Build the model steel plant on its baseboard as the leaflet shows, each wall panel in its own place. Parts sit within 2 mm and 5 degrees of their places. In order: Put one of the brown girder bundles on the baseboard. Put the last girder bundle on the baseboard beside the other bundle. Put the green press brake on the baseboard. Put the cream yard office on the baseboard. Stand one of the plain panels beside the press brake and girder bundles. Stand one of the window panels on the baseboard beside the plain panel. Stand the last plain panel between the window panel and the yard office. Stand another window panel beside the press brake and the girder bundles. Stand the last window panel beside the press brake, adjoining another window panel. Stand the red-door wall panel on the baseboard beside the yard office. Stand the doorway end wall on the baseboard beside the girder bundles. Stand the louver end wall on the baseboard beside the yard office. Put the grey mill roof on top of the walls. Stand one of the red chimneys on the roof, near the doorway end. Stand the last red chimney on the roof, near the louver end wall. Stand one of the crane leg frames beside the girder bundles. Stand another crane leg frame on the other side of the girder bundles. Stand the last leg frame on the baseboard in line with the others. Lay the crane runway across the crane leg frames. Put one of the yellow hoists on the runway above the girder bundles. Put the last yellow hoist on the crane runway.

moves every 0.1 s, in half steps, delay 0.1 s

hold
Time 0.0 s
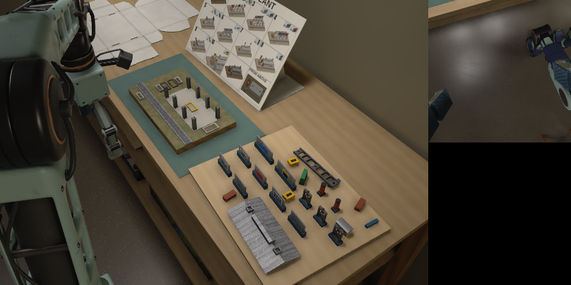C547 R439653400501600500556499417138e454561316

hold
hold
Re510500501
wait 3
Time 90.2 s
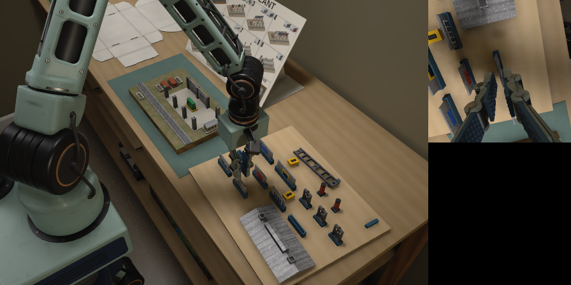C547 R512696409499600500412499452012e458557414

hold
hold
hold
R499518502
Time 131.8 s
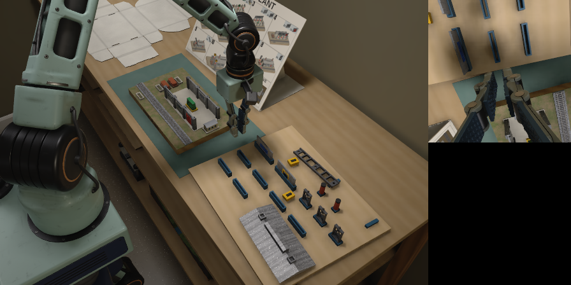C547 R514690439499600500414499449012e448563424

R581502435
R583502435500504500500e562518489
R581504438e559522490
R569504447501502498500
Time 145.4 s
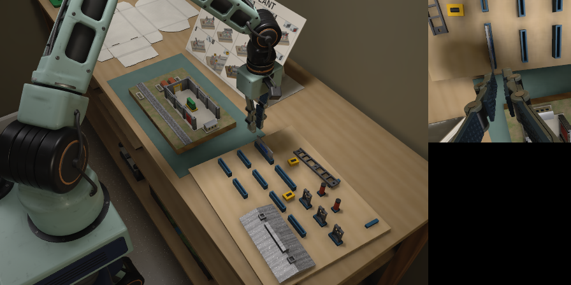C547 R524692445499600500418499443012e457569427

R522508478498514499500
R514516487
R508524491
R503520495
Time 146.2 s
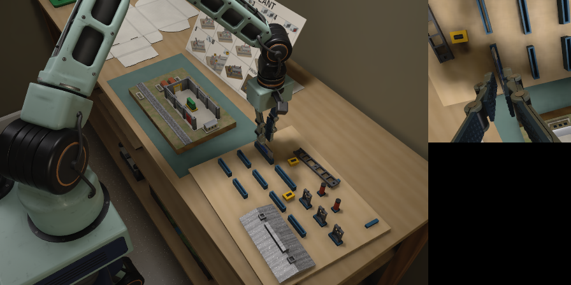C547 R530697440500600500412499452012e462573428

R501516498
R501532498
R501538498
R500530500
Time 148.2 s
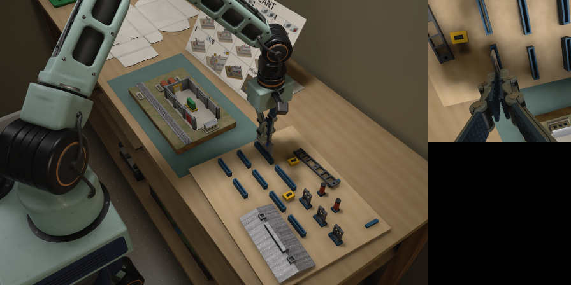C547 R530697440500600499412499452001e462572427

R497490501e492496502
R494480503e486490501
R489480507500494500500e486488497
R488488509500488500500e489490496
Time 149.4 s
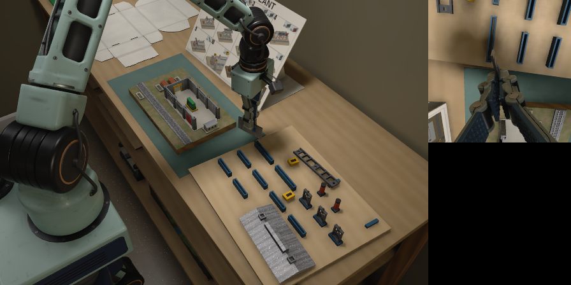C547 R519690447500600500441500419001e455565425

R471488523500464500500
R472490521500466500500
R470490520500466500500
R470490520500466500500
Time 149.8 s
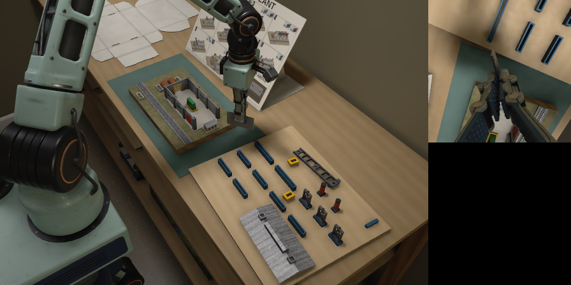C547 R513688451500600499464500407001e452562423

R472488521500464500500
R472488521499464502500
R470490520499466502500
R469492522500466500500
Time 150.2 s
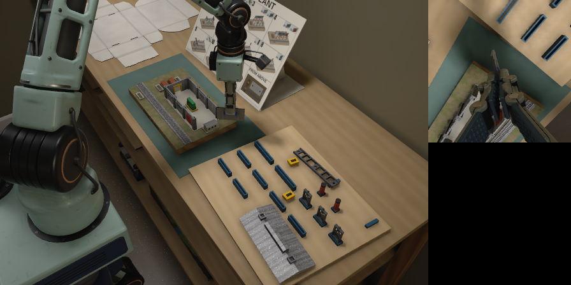C547 R507685456500600499490499400001e449560421

R469492522500464500500
R472492521500464500500
R472494521500466500500
R472496521500466500500
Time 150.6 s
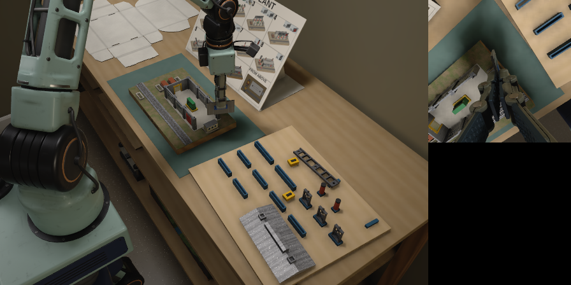C547 R500684460500600499517499401001e447558420

R470496520500464500500e488496500
R474496517500466500500e488496500
R478498515500470500500
R481500512500474500500
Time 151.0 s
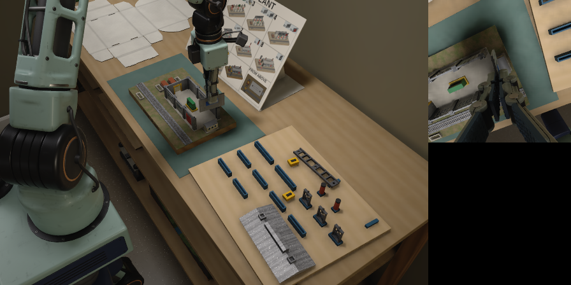C547 R494683464501600499542499409001e444557419

R485500510499480502500
R488504509501488503500
R492516507502494501500
R494524503
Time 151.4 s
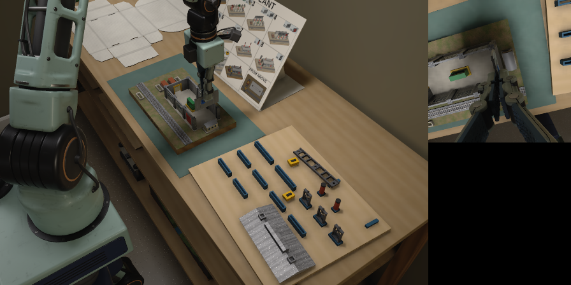C547 R491684467500600500554500416001e444557419

R496518502
R499510502
hold
hold
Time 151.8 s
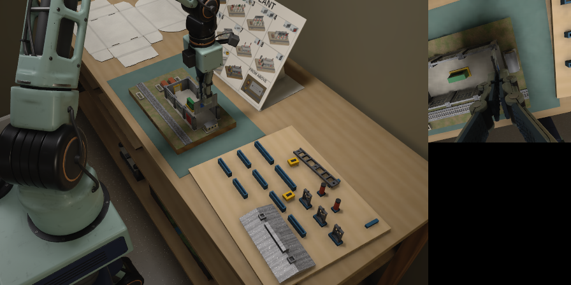C547 R490687467500600500554500416001e445558421

hold
R500502500
R498508499
R498510499
R500508500
R501506498
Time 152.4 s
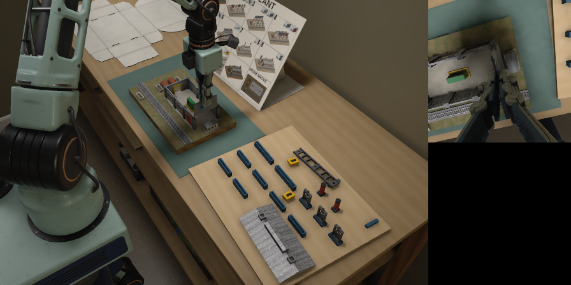C547 R490688467500600500554500416001e445559421

R500506500
R500506500
R500508500
R500510500
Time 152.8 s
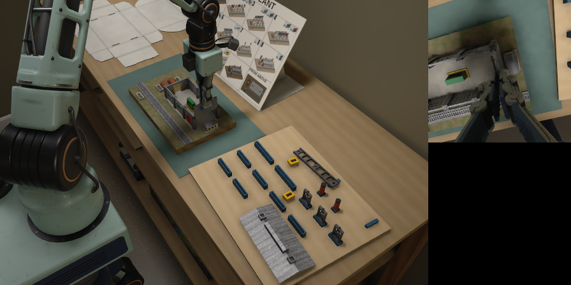C547 R490690467500600500554500416001e445559422

R500512500
R500512500
R500512500
R500512500
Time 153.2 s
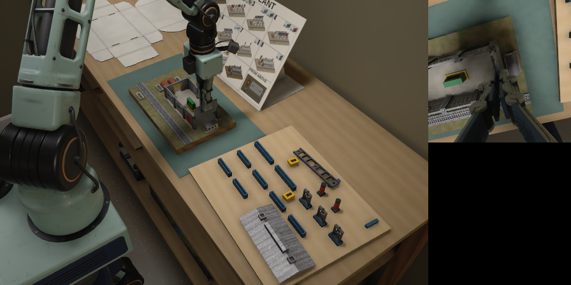C547 R490692467500600500554500416001e446560423

R500512500
R500510500
R500510500
R501510498
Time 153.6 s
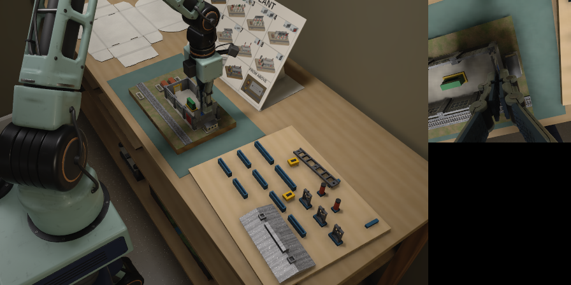C547 R490695467500600500554500416001e447562424

R501512498
R500512500
R500512500498500499500
R500512500
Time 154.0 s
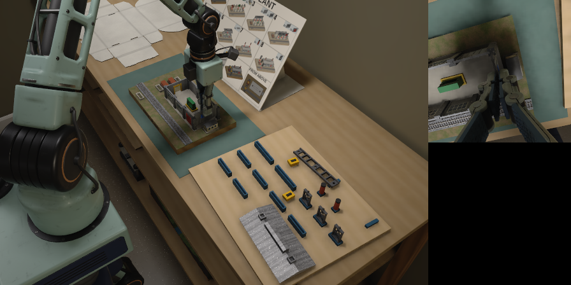C547 R490697467500600500554500416001e448563425

R501510498
R501510498
R501508498
R500506500
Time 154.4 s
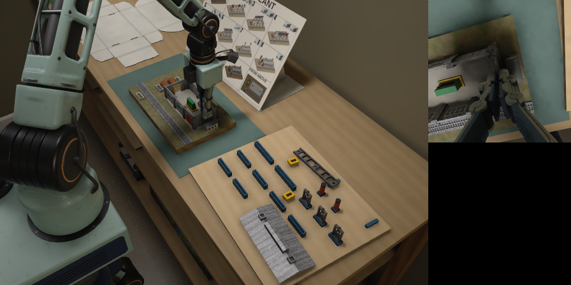C547 R490700467500600500554500416001e448564426

hold
hold
R501502498500500500510
R501502498500500500503
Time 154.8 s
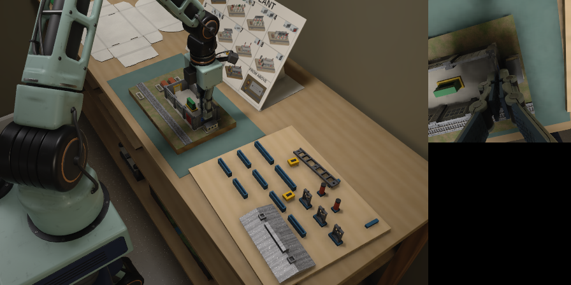C547 R490700467500600499554499416001e448565427

R500490500
R499470502
R502456492500500500517
R510454478500498500500
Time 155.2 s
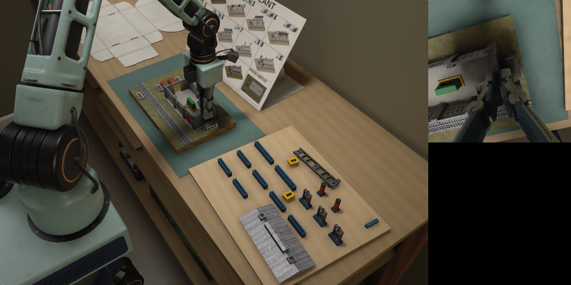C547 R490698467500600500554499416008e448563425

R517466462500494500500
R524484447500488500500
R527498437499478502500
R530502432499472502500
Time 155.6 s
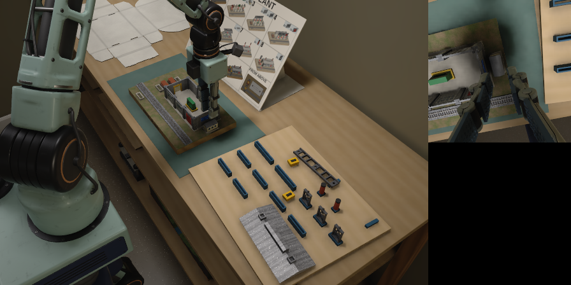C547 R494690459500600500558500419025e449557418

R533502427498468499500e525484468
R531502426498464499500e525484468
R530502427500464500500e530486464
R532504428500464500500
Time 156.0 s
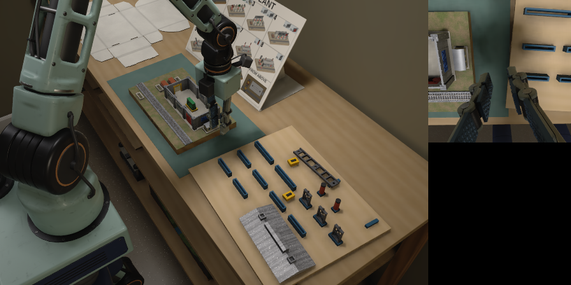C547 R500691443500600500576500435025e455553411

R533504427500464500500
R530502427500466500500
R530502427498466499500
R530502427497464501500
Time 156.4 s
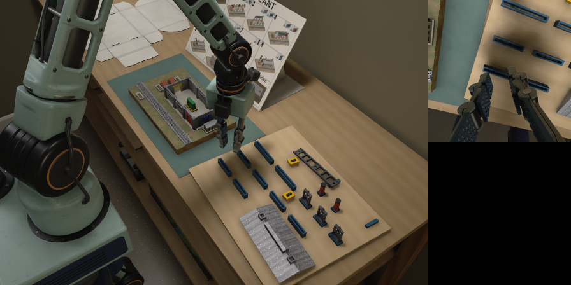C547 R507691427500600501591500458025e462550402

R533504427497464501500
R532504428500466500500
R532502428500466500500
R531502426500464500500
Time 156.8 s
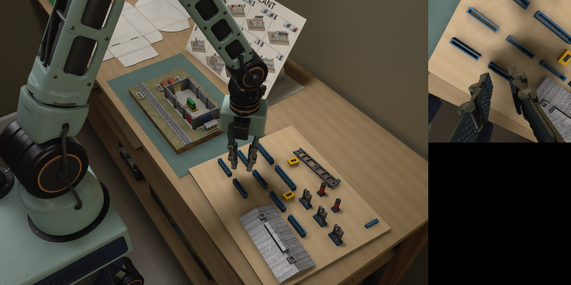C547 R514692412500600500599500483025e469549393

R530502427500464500500
R532502428498464499500
R532504428498464499500
R530504427500464500500
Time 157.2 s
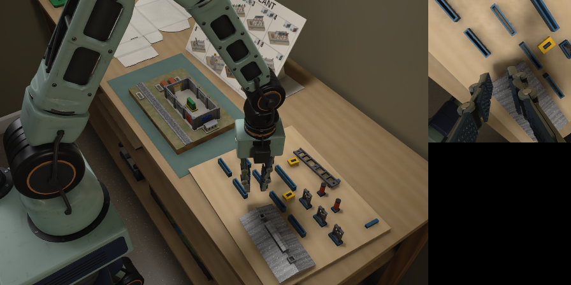C547 R521693396500600500599500511025e475549383

R530502427500466500500e520504461
R532502428500468500500
R528504438498474499500
R520506449498482499500
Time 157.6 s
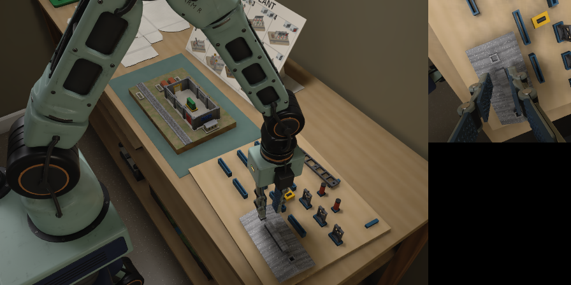C547 R527693380499600500593500536025e480550373

R514510464500490500500
R509520480500496500500
R505524491
R501516498
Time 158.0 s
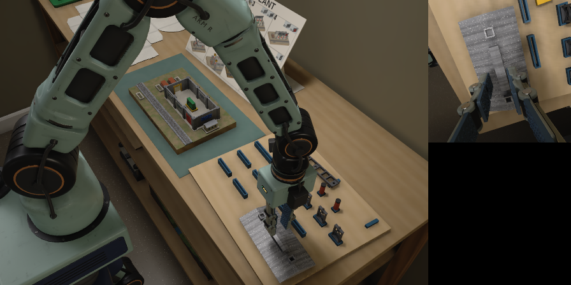C547 R531696372499600500590501544025e484552368

R500506500
hold
hold
hold
R499516502
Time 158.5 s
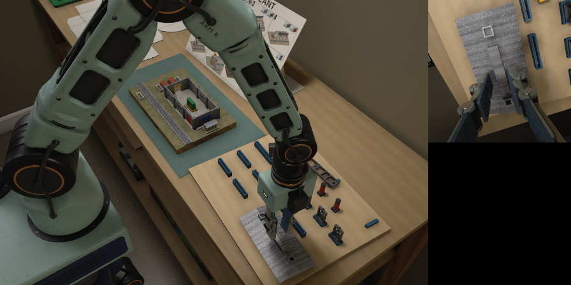C547 R531698372499600500590501544025e486553368

R498530503
R498536503
R499530502
R500518500
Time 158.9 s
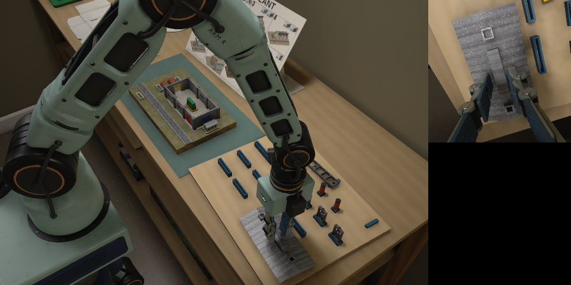C547 R531703372499600500590501544025e489556369

hold
hold
R500498500500500500475
hold
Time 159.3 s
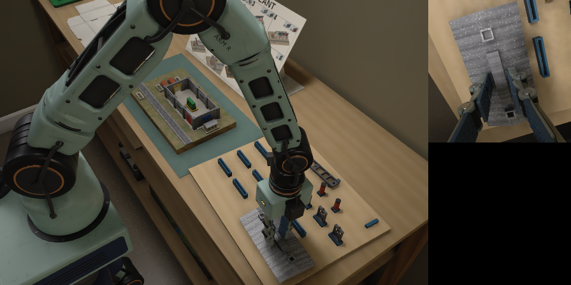C547 R531706372499600500590501544025e491558369

hold
hold
hold
hold
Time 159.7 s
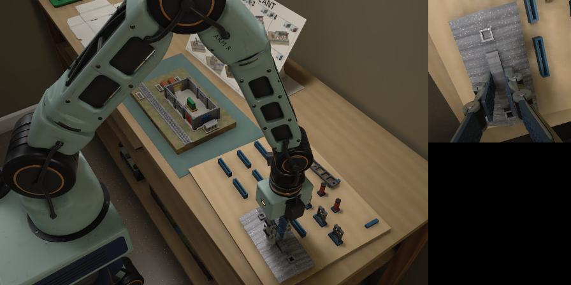C547 R531706372499600500590501544015e491558369

R500498500
R500486500
R500468500
R499448502
R499434502
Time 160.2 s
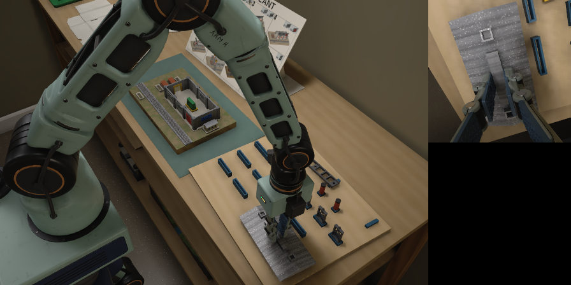C547 R531702372499600500590501544015e488556368

R500440500
R500454500
R500476500
hold
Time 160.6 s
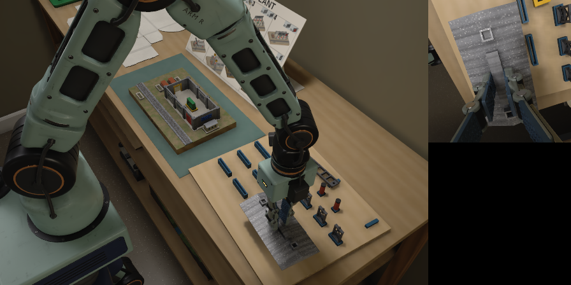C547 R531690372500600500590500544015e480549367

hold
hold
hold
R497488505
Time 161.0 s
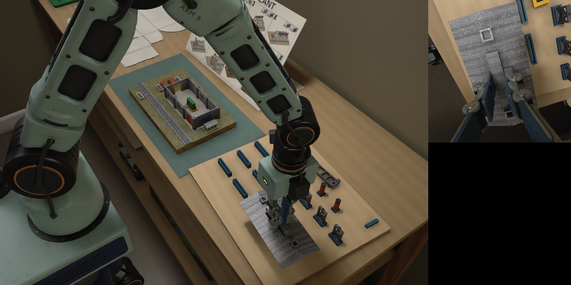C547 R531689372499600500590501544015e479549367

R494478515
R483482538500498500500
R472492562
R462498582500498500500
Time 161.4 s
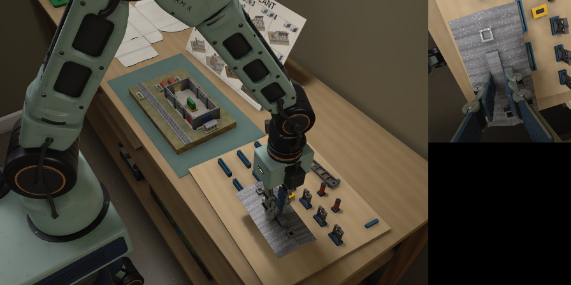C547 R528686378499600500589501545015e476547369

R456498593
R456498597502496501500
R456498597e479498545
R456498597502496501500e478500547
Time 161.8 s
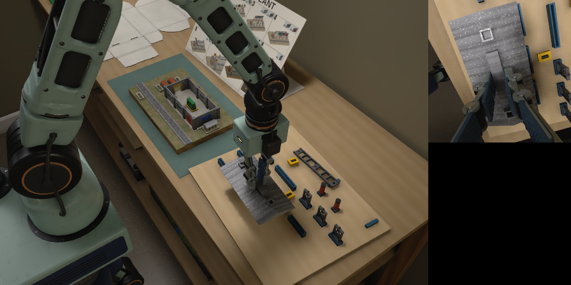C547 R519686398500600500588501547015e471545377

R454498596e479502541
R454498596500498500500e481504537
R454498596500496500500e483506538
R455496599e483508541
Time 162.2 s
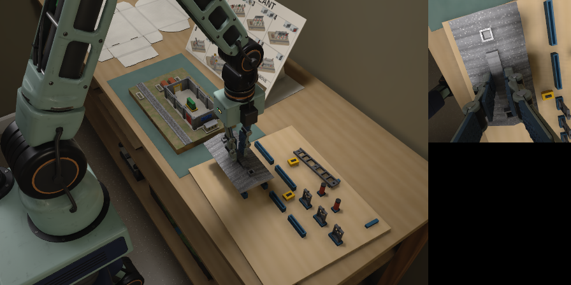C547 R509685419500600499587500549015e466546387

R456496597502498501500e485508542
R455498599502498501500
R453498598502496501500
R456498597
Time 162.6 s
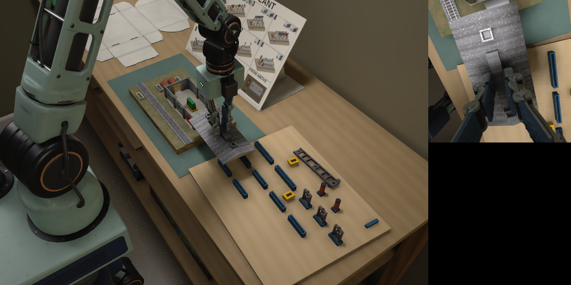C547 R499685440499600499586501550015e463548397

R454498596502496501500
R455498599
R457498595501498498500
R454498596501496498500
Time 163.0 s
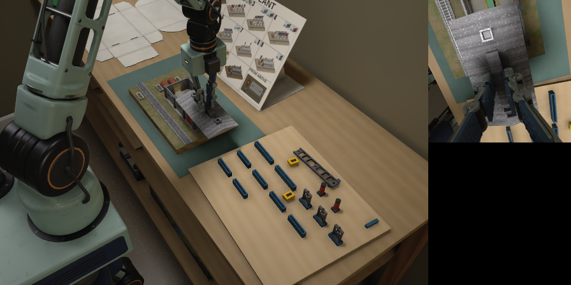C547 R490684462499600499585501552015e460552406

R455498594
R462498582502498501500
R471502564
R482514540
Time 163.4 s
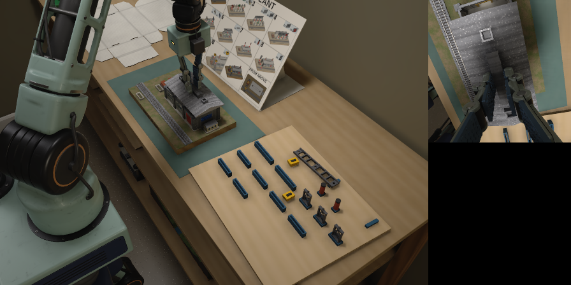C547 R481684480500600499584501554015e456558417

R492524518
R497520505
R499510502
hold
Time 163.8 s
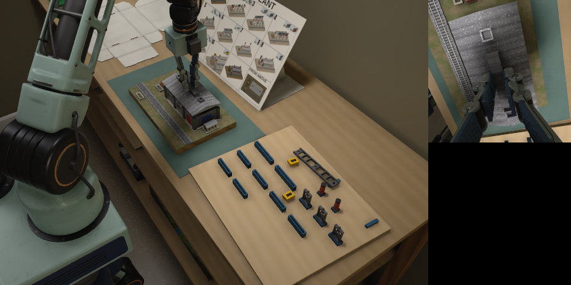C547 R479688485500600500584500554015e456562421

R501500498
hold
hold
R500500500
R500504500
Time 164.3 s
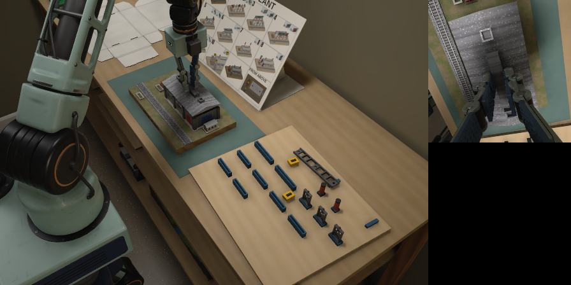C547 R479688484500600500584500554015e456562421

R500508500
R500508500
R500506500
R500504500
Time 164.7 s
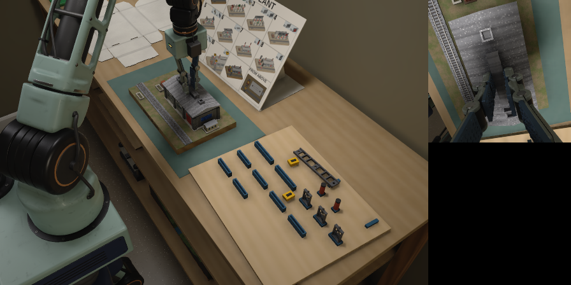C547 R479690484500600500584500554015e457563422

R500504500
R500506500
R500508500
R500506500
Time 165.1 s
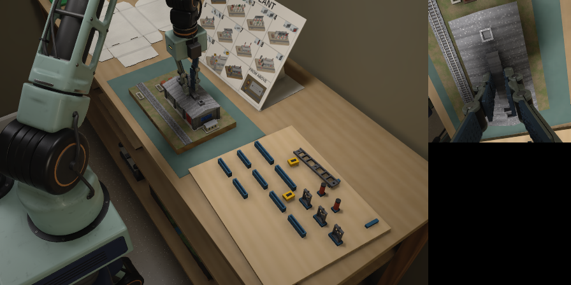C547 R479691484500600500584500554015e457563422

R500504500
R500502500
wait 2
R500502500500500500510
R500502500500500500507
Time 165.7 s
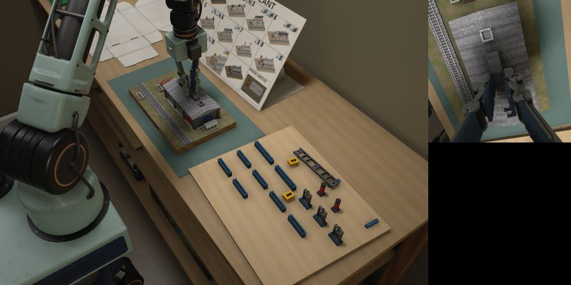C547 R479692485500600500584500554015e457564423

hold
hold
R500490500
R501470498
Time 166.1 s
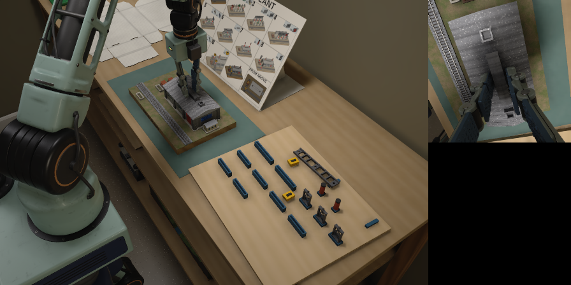C547 R479692485500600500584500554022e457564423

R509460492
R524460479
R542472462e507478472
R561486445
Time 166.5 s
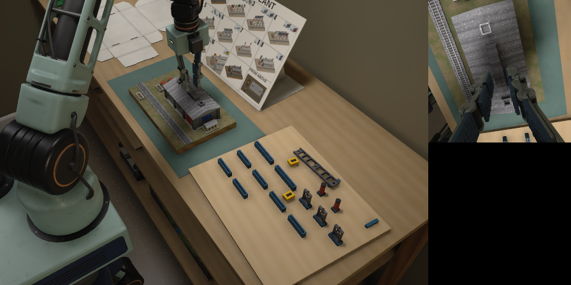C547 R481685482500600500584500554022e457560419

R570498434500502500500
R577504429
R576506428500502500500
R575506430
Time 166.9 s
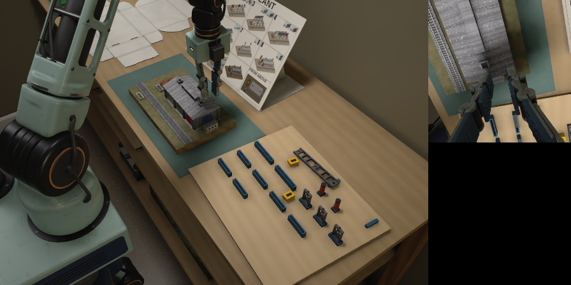C547 R496684469500600500585500553022e462556411

R577506429498502499500
R576506428
R575508430500502500500
R576508431500504500500
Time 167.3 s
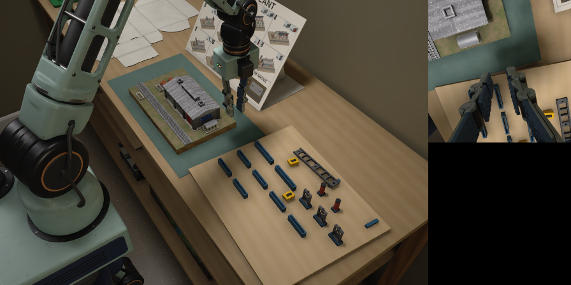C547 R512685453500600500585500552022e470556404

R576506431
R575506430
R576508428498502499500e533512475
R575508430e533516478
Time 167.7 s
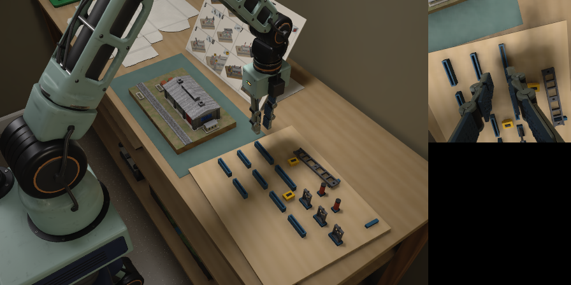C547 R529686438499600500586501551022e479557397

R574506431500502500500e536516472
R576506428
R576508428500502500500
R574508431
